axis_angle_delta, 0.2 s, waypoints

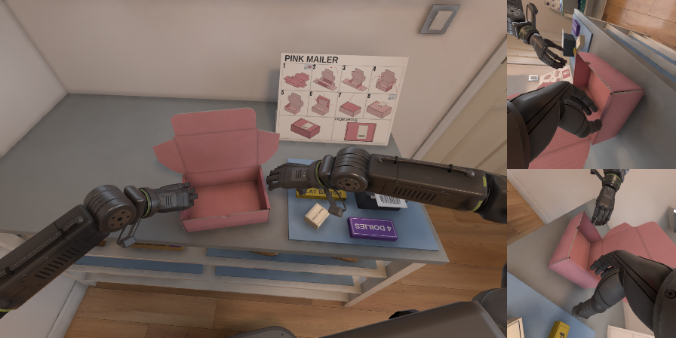R 456 -171 109, 34 -3 -94, 35 93 10, 69, tips 13 -2 104, 17 80 105, 3 80 105, -11 80 102, -24 81 89. L 489 106 90, 62 -1 -79, 7 100 4, 15, tips 12 -26 103, 17 -52 104, 3 -55 104, -10 -53 102, -24 -56 91. Base. Head -11 50. Camera 128 -16 623, 62 -13 -77, -20 -98 0

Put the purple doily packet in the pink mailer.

right position: -1.5 -2.5 -0.2; rotation: 0.28 0.01 -0.96 12.0; gripper: 6.9; thumb: 0.0 0.0 0.0; index: 0.0 0.0 0.0; middle: 0.0 0.0 0.0; ring: 0.0 0.0 0.0; little: 0.0 0.0 0.0
left position: -0.5 0.8 2.3; rotation: -0.20 0.97 0.15 5.1; gripper: 2.4; thumb: 0.0 0.5 0.1; index: 0.0 -0.4 0.1; middle: 0.0 -0.3 0.1; ring: 0.0 -0.5 0.0; little: 0.0 -0.4 0.0
base: 0.0 0.0 0.0
